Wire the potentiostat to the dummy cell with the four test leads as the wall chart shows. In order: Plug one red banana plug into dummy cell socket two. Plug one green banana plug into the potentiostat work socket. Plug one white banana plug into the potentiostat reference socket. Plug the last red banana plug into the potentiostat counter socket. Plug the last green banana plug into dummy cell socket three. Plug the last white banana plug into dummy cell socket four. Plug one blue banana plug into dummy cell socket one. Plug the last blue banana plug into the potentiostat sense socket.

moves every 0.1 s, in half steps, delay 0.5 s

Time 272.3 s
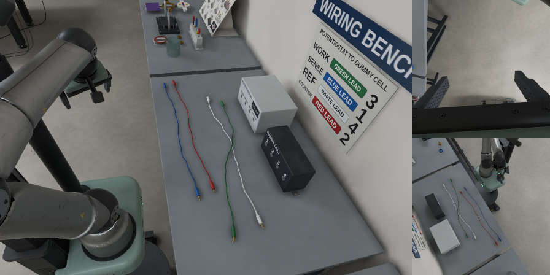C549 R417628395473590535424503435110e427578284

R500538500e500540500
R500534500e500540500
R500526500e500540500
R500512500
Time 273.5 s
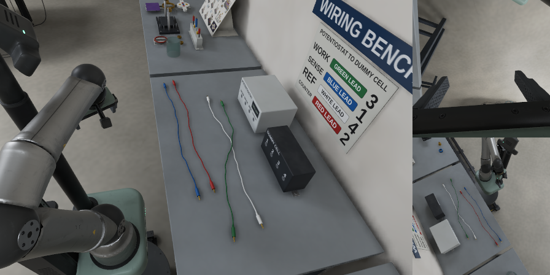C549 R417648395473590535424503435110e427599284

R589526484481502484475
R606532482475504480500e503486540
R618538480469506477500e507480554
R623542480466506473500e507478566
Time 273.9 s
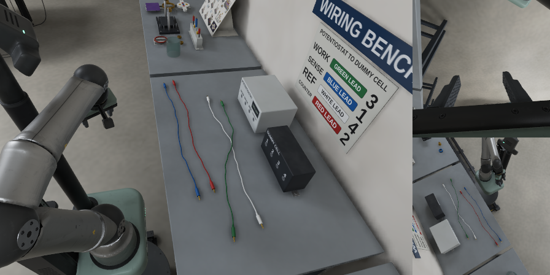C549 R420649394475591534424504435056e427598284

R625544479465506472500e510480573
R625544479464506473500
R624544478462508472500
R622548476462508472500
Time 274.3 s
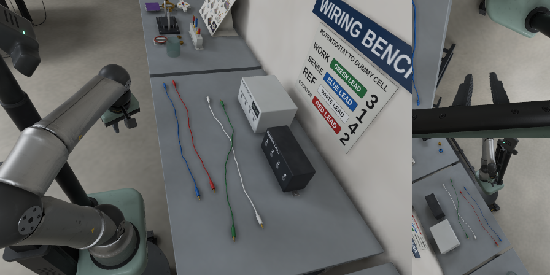C549 R441655391488597519423502436027e427596290

R621550477464506473500
R618552477465506475500
R612554477466506476500
R597554477472504480500
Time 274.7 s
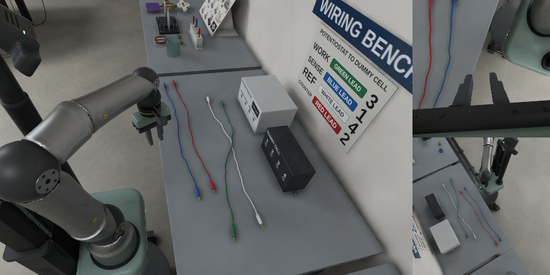C549 R469665386507599492420501440027e429592306

R580550479477504483500
R555540481484502487500
R532532485491500492500
R513518491496500495500
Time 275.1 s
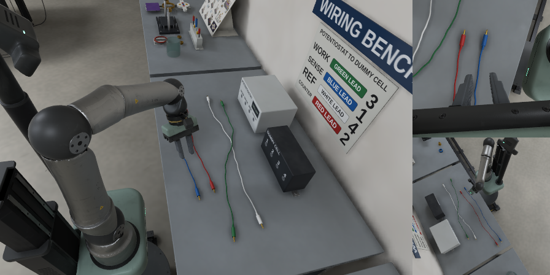C549 R495676380524590464417500444027e436590327

hold
R500500500
hold
R502502499
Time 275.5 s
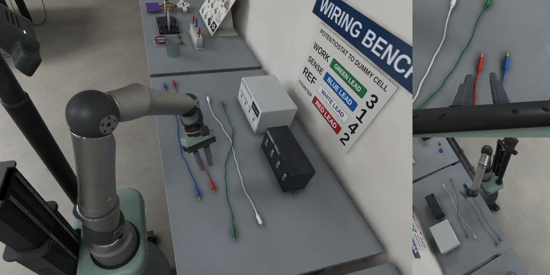C549 R510686376532580450416499446027e445593342

R508514488
R516530476
R519542470
R519548470
R514540477
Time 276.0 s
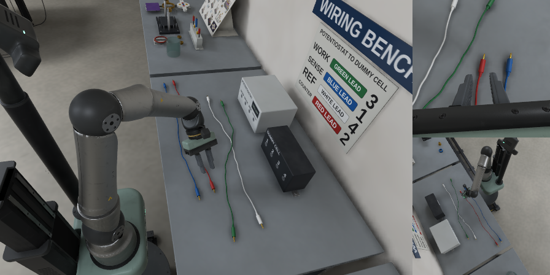C549 R511688375533580449416500446027e446593343

R507526486
R502512496
R502504499
R500500500
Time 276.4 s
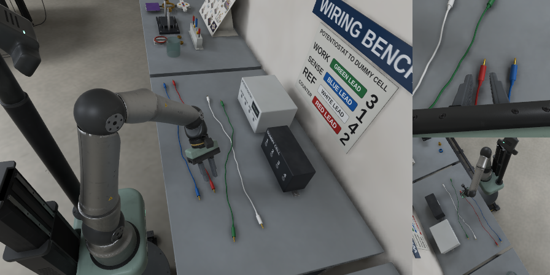C549 R515695370533580449416500446027e448594345

hold
R500500500499500498473
R500500500
hold
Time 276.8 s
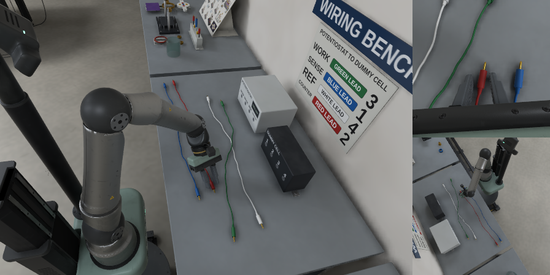C549 R516700367533580449416500446027e450595347

hold
hold
hold
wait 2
R500498500
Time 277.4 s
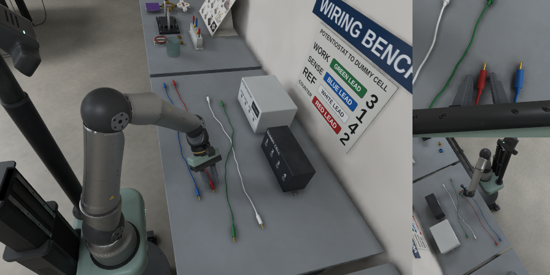C549 R516700367533579448416500446027e450595347

R505484503500496500500
R512466508500490500500
R522452516500478500500
R534444524500466500500
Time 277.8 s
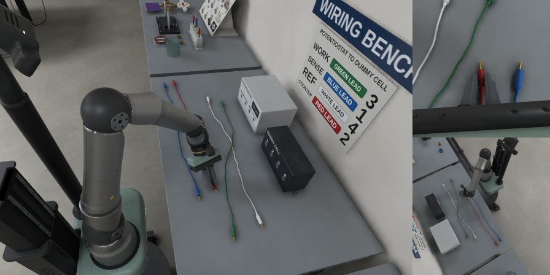C549 R516700367533579448416500446011e450595347

R546450532500456500500
R555460539500448500500
R559472544500446500500
R561484545500446500500
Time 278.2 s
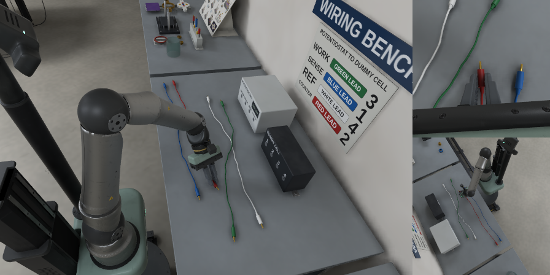C549 R518696368535579450418500443011e449594345

R562494544502446499500
R564502543502446499500
R565508542502446499500
R567514540500446500500
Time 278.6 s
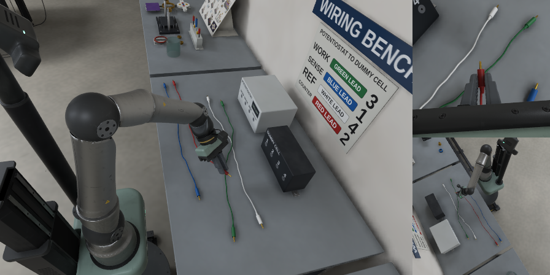C549 R527686375549579464441500420011e446592339

R564518534500452500500
R560520530502460499500
R548518522502472499500
R537516513502486499500
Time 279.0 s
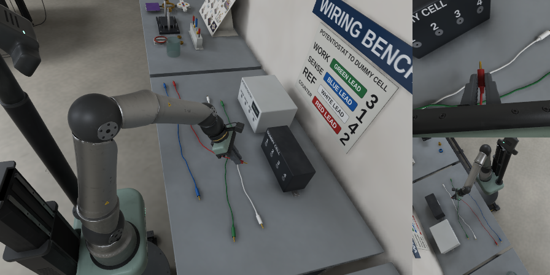C549 R541684385559579487478500402011e448593339

R521510506
R507504502501498502500
hold
hold
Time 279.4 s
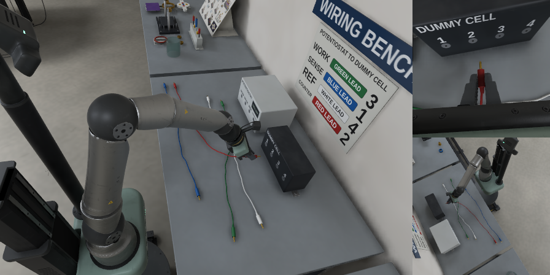C549 R555687393560579508515499401011e456595342

R508500501500500497500
R517500501500498494500
R518502503
R517500504500500497500
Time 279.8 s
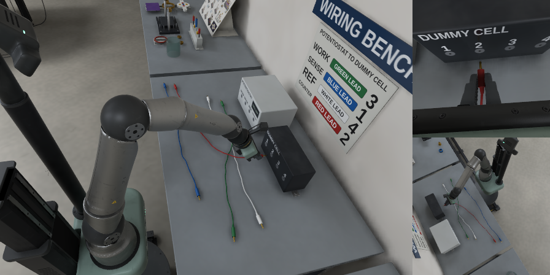C549 R561689395560579513522500402011e461596344

R517502504
R517504504
R518502503
R522498504
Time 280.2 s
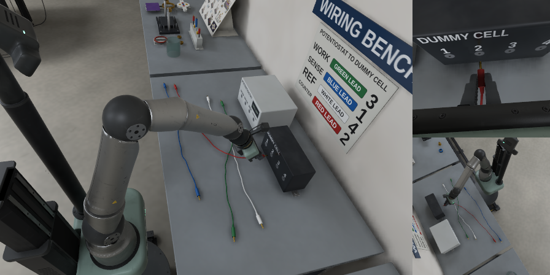C549 R563689395561578514522500403011e462597344

R521500506
R521500506
R526500506
R529500506
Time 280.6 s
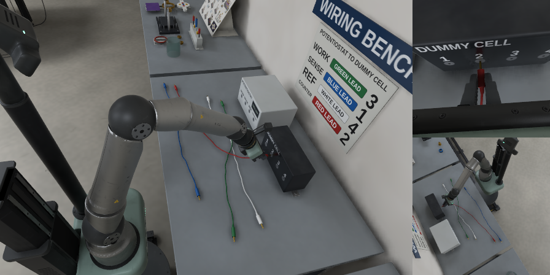C549 R566690396562578514522499403011e464598346

R522500504
R506500500
hold
R504500502
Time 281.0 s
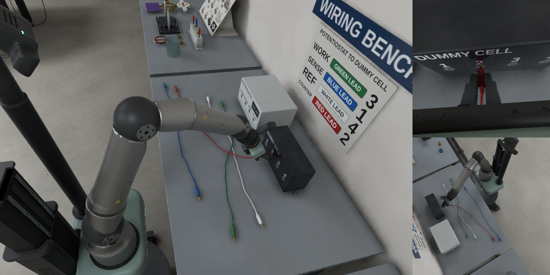C549 R568690396561578513522499402011e467599347

hold
hold
R500500500500500500500
hold
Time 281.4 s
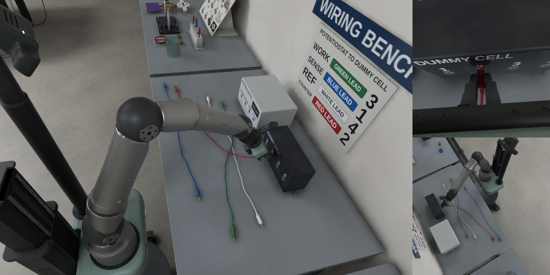C549 R570690396561578514522500403011e467599347

hold
hold
R500500500500500500516
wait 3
R498494501
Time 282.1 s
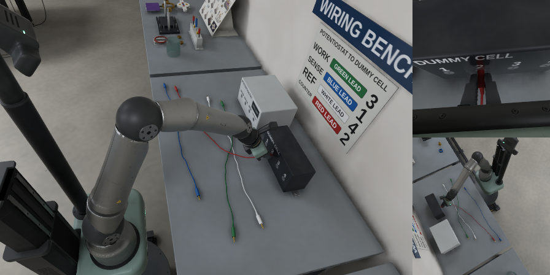C549 R570690396561578514522499403011e467599347

R490478504502500499500
R475464514502494499500
R459456538502482499500
R450458564502470499500
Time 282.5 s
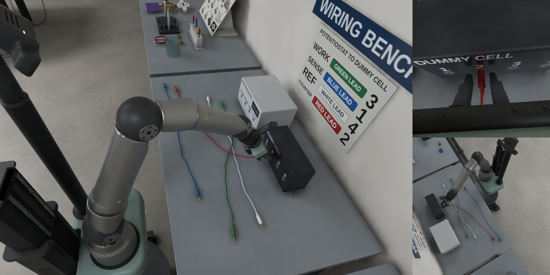C549 R570690396561578514522499403027e467599347

R444468588499458498500
R445480601499450498500
R447490607502448499500
R451498606503446500500
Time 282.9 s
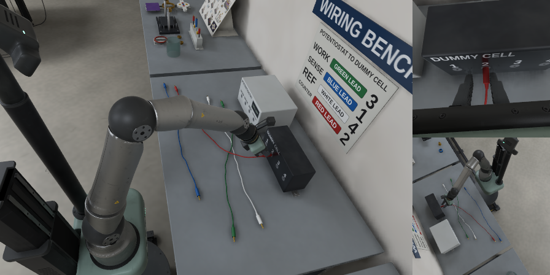C549 R566684399561577517526500404027e464598345

R454506603503446500500
R456508602503446497500
R456512602502446499500
R457516603503446500500
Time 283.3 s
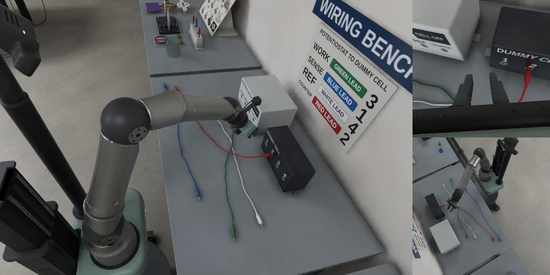C549 R554678419553577536556499417027e462596341

R457522606503446500500
R459526602503450500500
R467530590503458500500
R475530572503468500500
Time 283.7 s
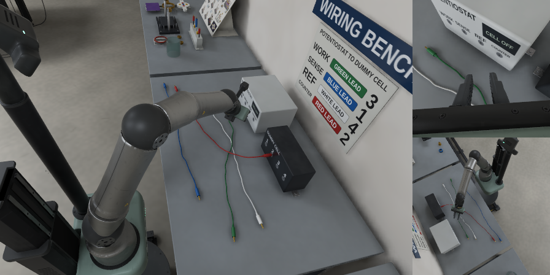C549 R543679442535576555585499447027e471600342

R482530550503478500500
R492522528501486502500
R498510513
R500504503
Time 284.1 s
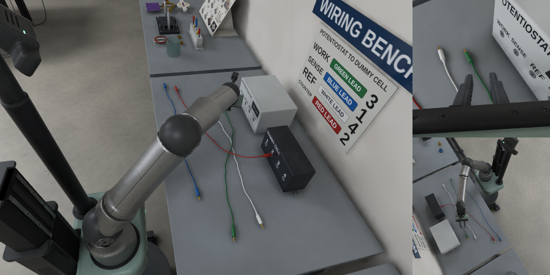C549 R534684465511575565599500484027e489611347

hold
hold
R500514513
R501528528
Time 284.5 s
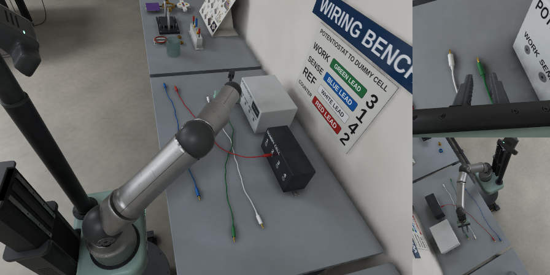C549 R531689475500574567600500499027e498622354

R500540534
R499542530
R500534521
R502522511
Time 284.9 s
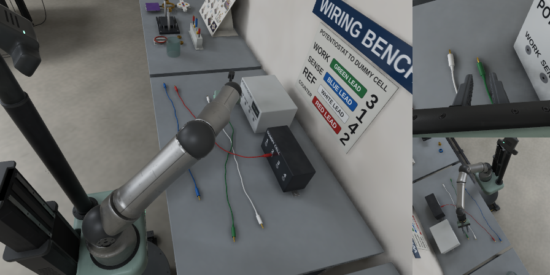C549 R531689475500574567600500499027e498622354

R500510506
hold
hold
hold
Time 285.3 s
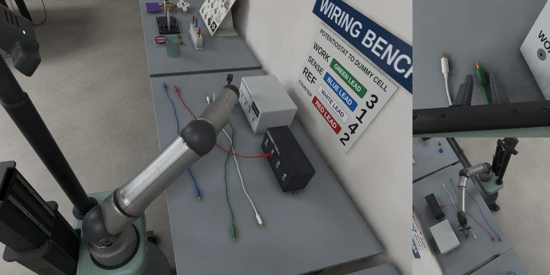C549 R531698482500575567600501499027e500628361

R500500500502500499473
hold
hold
hold
R499498498
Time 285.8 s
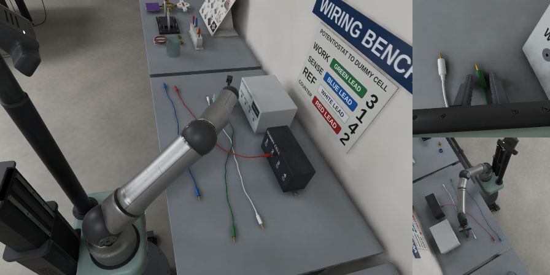C549 R531700483500574567600500499027e501630363

R499486498498504501500
R496472498498510501500
R494470500499522498500
R496470498499534498500
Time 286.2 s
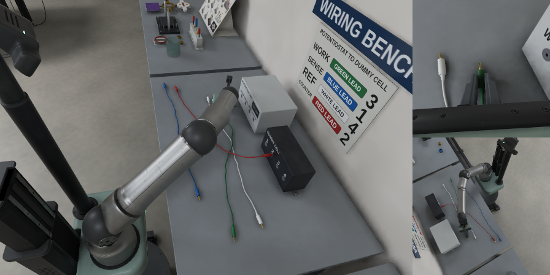C549 R531700483501574567600500499011e501630362

R496470498500544500500
R497470497500548500500
R496468498500550500500
R497470497499552498500
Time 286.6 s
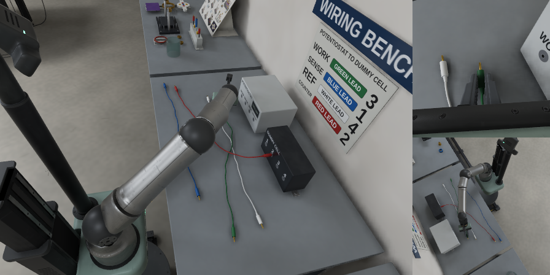C549 R530697483503574567600500496011e498627362

R496472498499552498500
R497474500500552500500
R510490502500552500500
R524506506499552498500
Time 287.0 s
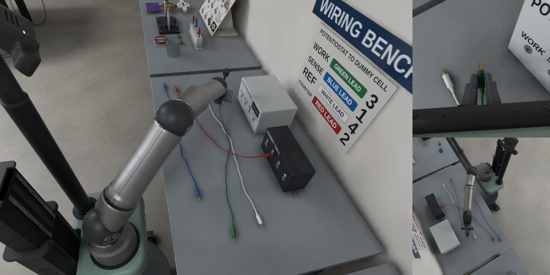C549 R529691482523574563594500465011e481616368

R531516505499552498500e476546561
R530516504499550498500
R531516502499544498500
R527516503499536498500
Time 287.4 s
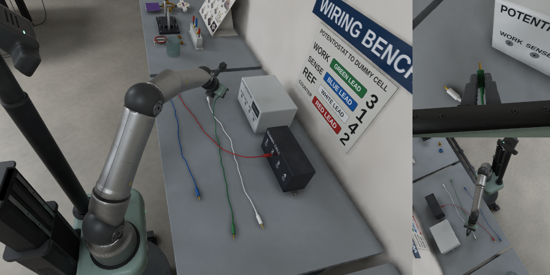C549 R529684482545575549573501432011e461612378

R525514502500524500500
R524512503500512500500
R517506501
hold
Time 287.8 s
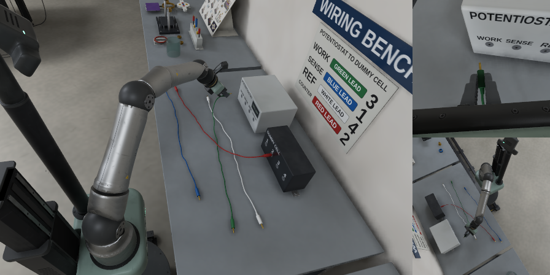C549 R535686482561575528541500409011e455621390

R500500500
hold
hold
R510498502
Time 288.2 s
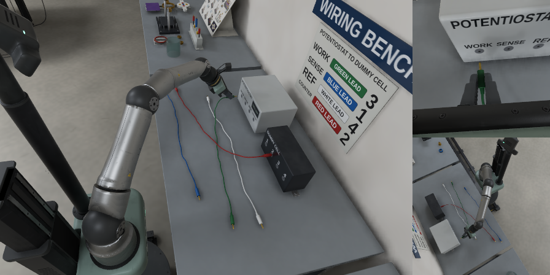C549 R541689483565574515522500402011e457631398

R520496504502502499500
R522500504
R520502504
R518502506
R515500505
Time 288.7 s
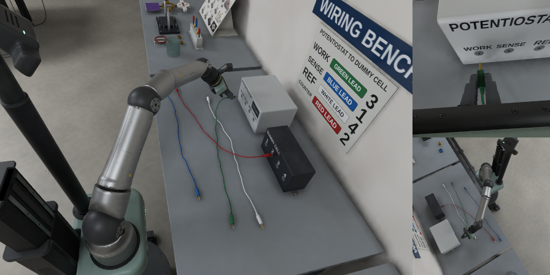C549 R542689483565574515522500403011e457631398

R518500503
R522500504
R522500504
R522500504
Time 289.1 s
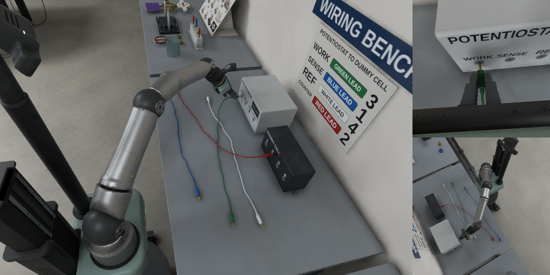C549 R546689484566574514521500402011e461634399

R515500503
R502500499
hold
R502500499
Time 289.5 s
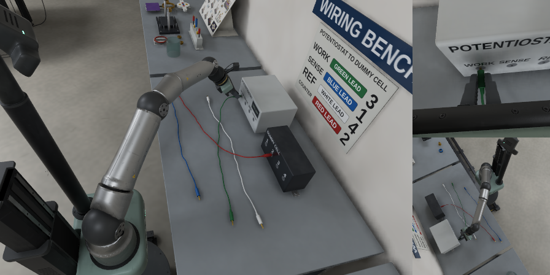C549 R549689485565575514521500402011e463637400

hold
hold
R502500499499502498516
hold
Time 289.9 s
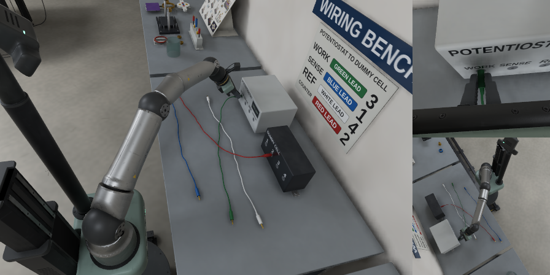C549 R550689485565574515522501402011e464638400

R500500500500500500500
hold
R493492498
R485476497
R475464495500492500500
R465464493500480500500
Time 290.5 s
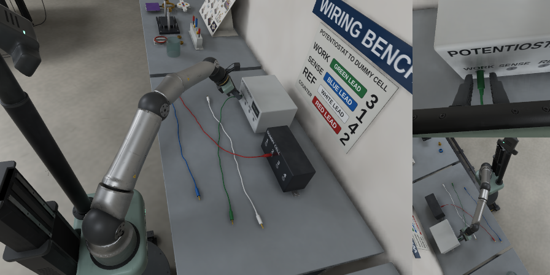C549 R550689485566574514521500402027e464638400

R458468491500468500500
R455474491500458500500
R454482490498452501500
R452488491498450501500
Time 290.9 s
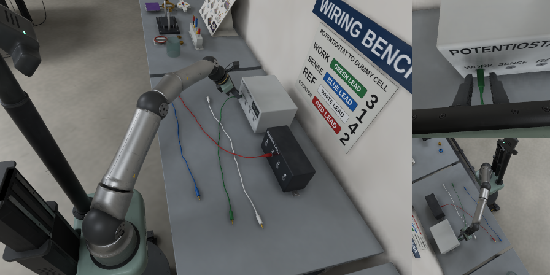C549 R548686485566574514521500402027e463636399

R452496491500452500500
R452502491501452502500
R452506491500452503500
R454510490498452501500
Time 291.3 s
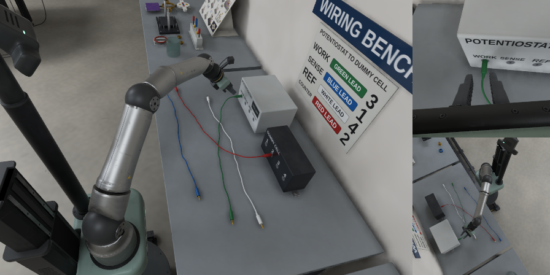C549 R540680483561574529543500410027e458621389

R454516492498452501500
R455524494501452502500
R459530496501454502500
R466530500498460501500
